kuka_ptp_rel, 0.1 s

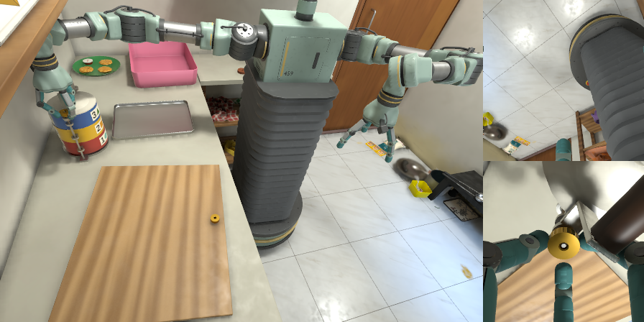R joints 64 99 -58 56 -131 120 -8, 205 -791 212, 0 0 -100, -25 97 0, 30, tips 0 -23 147, 21 12 147, -19 11 146. L joints 101 32 -89 112 -116 114 -47, 438 114 237, 0 0 -100, 0 -100 0, 142, tips 0 82 147, 71 -41 147, -71 -41 147. Torso joints 363. Base. Camera 987 -434 732, -70 20 -69, 18 98 10

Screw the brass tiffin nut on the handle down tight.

R: PTP_REL {A1 0.19, A2 -0.53, A3 0.35, A4 -0.87, A5 -0.90, A6 0.51, A7 5.89}
R: GRIP(22.3)
R: SET_thumb({thumb_x 0.0, thumb_y 4.4, thumb_z -1.5})
R: SET_index({index_x -2.8, index_y -1.3, index_z -1.8})
R: SET_middle({middle_x 3.3, middle_y -2.0, middle_z -1.5})
